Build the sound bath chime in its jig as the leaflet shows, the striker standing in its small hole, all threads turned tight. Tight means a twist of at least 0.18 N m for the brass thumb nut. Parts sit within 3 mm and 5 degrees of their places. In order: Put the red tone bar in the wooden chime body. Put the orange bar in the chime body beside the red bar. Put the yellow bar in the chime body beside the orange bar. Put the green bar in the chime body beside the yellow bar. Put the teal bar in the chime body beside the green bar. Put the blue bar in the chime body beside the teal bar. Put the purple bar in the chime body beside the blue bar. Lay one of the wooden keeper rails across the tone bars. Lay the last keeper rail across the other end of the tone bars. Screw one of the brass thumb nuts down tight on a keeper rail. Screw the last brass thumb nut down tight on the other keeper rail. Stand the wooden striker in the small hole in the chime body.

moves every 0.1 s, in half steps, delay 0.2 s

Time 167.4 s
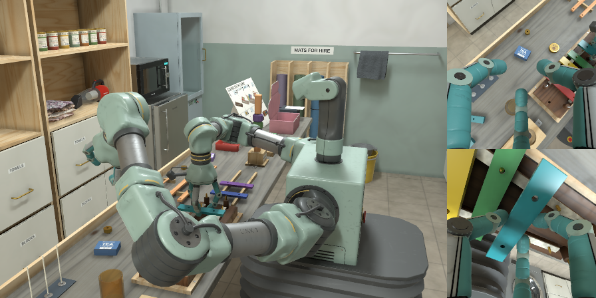C518 R484644555500600500532500595032t500473647i518513645m482513645e509598618 L436584489468567567564463568043t500530647i526485646m475485647e481584398

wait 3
R503498503
hold
R505498504
hold
hold
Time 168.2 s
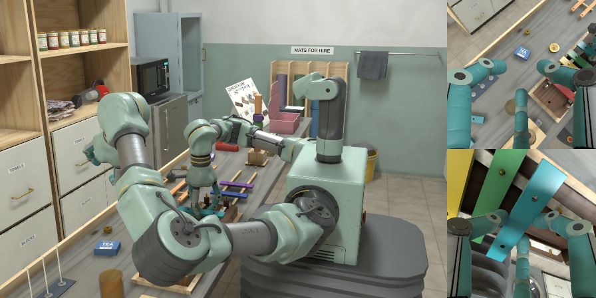C518 R484644554500600500532500595032t500473647i518513645m482513645e509599618 L436584489468567567564463568043t500530647i526485646m475485647e481584398

hold
R503504503497502501500
R503510503495502502500
R503516503
R503516503495500502500
R504516501
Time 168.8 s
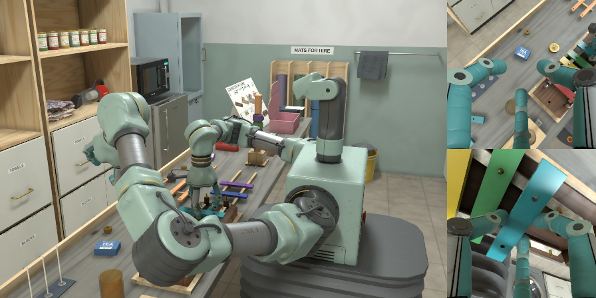C518 R484645555500600499532501595032t500473647i518513645m482513645e510600619 L436584489468567567564463567043t500530647i526485646m475485647e481584398

R504514501
R502512501
R502512501
hold
hold
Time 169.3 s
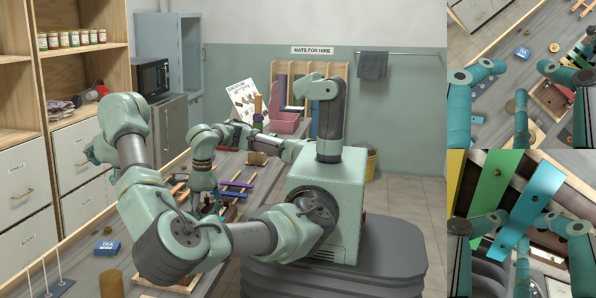C518 R484649555499600497532503595032t500473647i518513645m482513645e511603621 L436584489468567567564463567043t500530647i526485646m475485647e481584398

hold
hold
Rt500506498i498497499m503496498
Rt500502500i499499500m501499500
Rt500499500i501500500m499500500
Rt500498500i502501500m498501500
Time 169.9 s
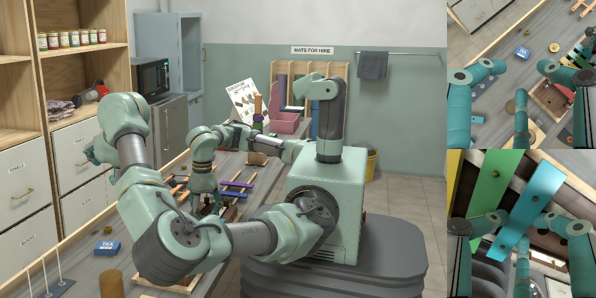C518 R484650555499600497532503595032t500473647i518513645m482513645e511604621 L436584489468567567564463567043t500530647i526485646m475485647e481584398

Rt500497500i503501500m497501500
hold
Rt500498500
hold
R502496501t500498500
R504480501
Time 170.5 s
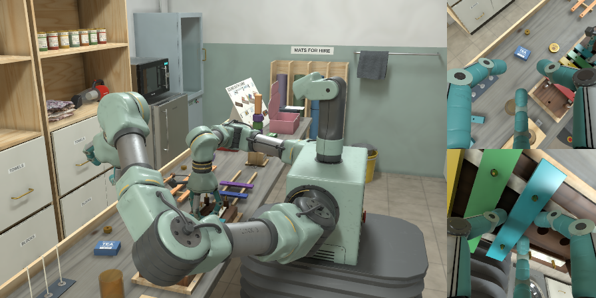C518 R484650555499600497532503595037t500471647i521514645m479514645e511604621 L436584489468567567564463567043t500530647i526485646m475485647e481585398

R505458504
R509430516
R513416534t500501500i502500501m497501501
R525428573t500501500i504500501m496501501
R535452606502500501500
R545478630503500499500i503501501m497500501e602490589
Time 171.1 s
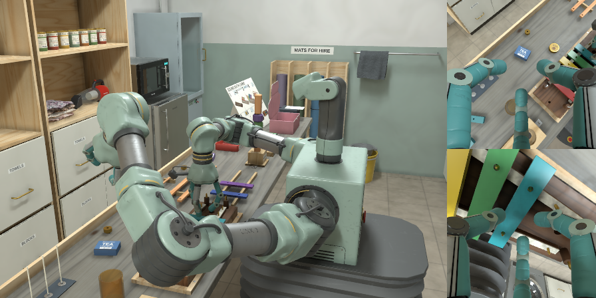C518 R485642557499600497532503595039t500469647i521514645m479514645e512598622 L435584489468567567564463567043t500530647i526485646m475485647e481585398

R548492640
R550498641
R548498640503500499500i501500500
R548496640
R548498640
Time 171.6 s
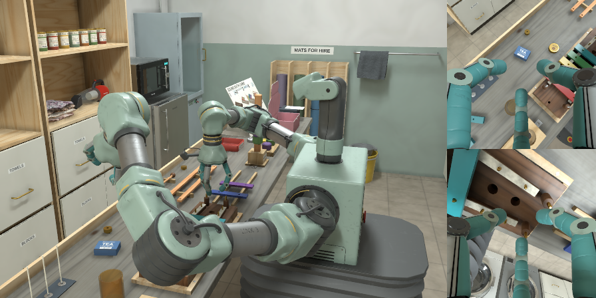C518 R493636581499600498532502595043t500470647i525515646m475515647e532594638 L436584489468567567564463567043t500530647i526485646m475485647e481585398

R548498642503500499500
R547502637
R542516621
R537534600
R526554571
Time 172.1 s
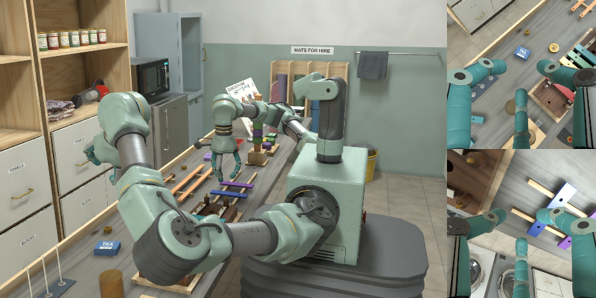C518 R501636606499600499532501595044t500470647i526515646m474515647e558594649 L436584489468567567564463567043t500530647i526485646m475485647e481585398

R516568544503500499500
R508568524
R505560510
R505540504
hold
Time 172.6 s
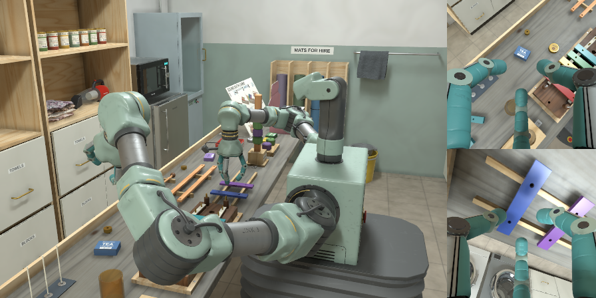C518 R507645623500600500532500595044t500470647i526515646m474515647e570600652 L436584489468567567564463568043t500530647i526485646m475485647e481585398

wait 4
R501498498
hold
hold
R499508496
R498520493
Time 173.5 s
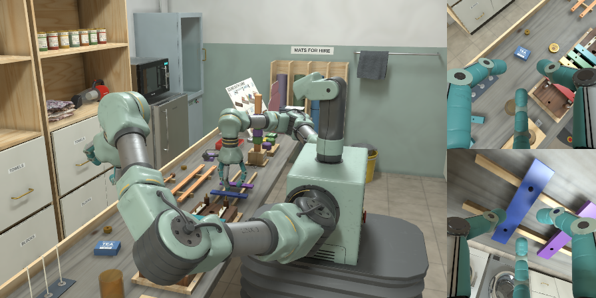C518 R507652624500600500532500595044t500470647i526515646m474515647e571602652 L436584489468567567564463568043t500530647i526485646m475485647e481585398

R498528493
R499528496499498502500
R501522498
R503518499
R503516499500500500500
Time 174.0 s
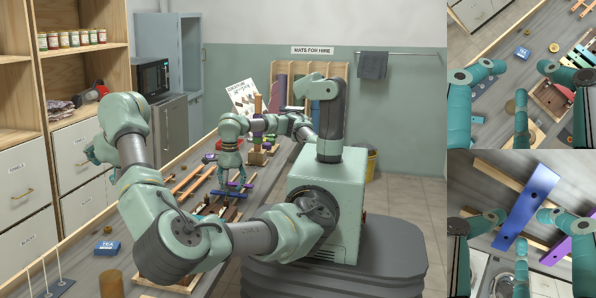C518 R506656623500600500532500595044t500470647i526515646m474515647e570604652 L436584489468567567564463568043t500530647i526485646m475485647e481585398

R503514499
R501510498
hold
Rm498500501
Rt500504500i498498501m502498501
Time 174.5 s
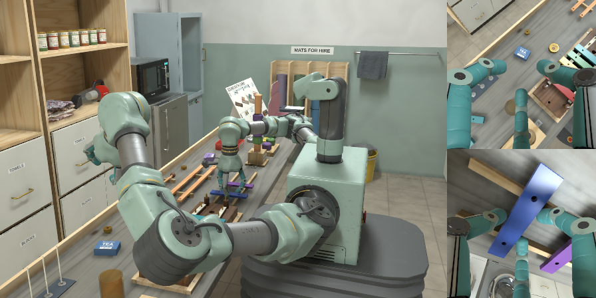C518 R506659623500600500532500595042t500470647i525515646m476515646e570605653 L436584489468567567564463568043t500530647i526485646m475485647e481585398

Rt500505500i497498501m503497501
Rt500505500i497498501m503497500
Rt500501500i499499500m500499500
R502500501t500504498i497497498m504496498
Rt500505497i495496497m506495497
Rt500505498i496496498
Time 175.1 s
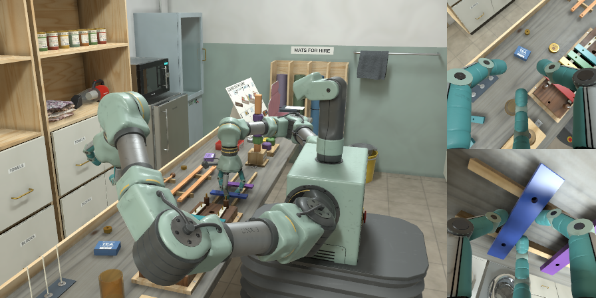C518 R506659623500600500532500595037t500473647i522514647m478514647e570605653 L436584489468567567564463568043t500530647i526485646m475485647e481585398

Rt500506498m504496498
hold
Ri498496499m502496499
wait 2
R503478499
R501456496
R500426494
R498404487t500507498i499495499m501495499
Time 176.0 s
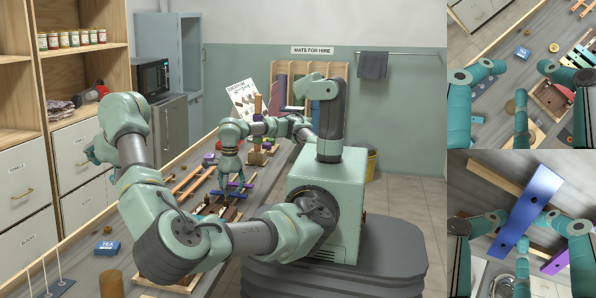C518 R506660623500600500532500595034t500473646i520513645m481513646e570605653 L436584489468567567564463568043t500530647i526485646m475485647e481585398

R492390468t500508498m502494499
R486390444i498494499
R476416413i497494499m504493498
R468448387i497494498
R461478370m503493498
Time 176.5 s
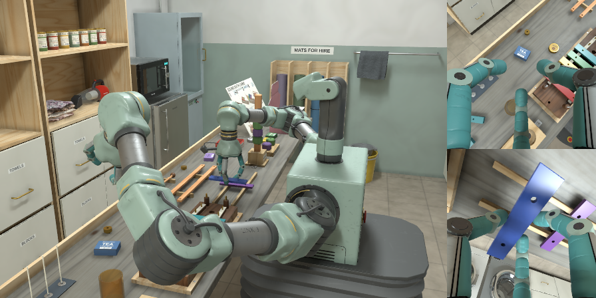C518 R505642619500600500532500595033t500473647i520513646m481512646e566598651 L436584489468567567564463568043t500530647i526485646m475485647e481585398

R459492363t500509497
R458496360
R460498361
R462498361
R462502366e377512423
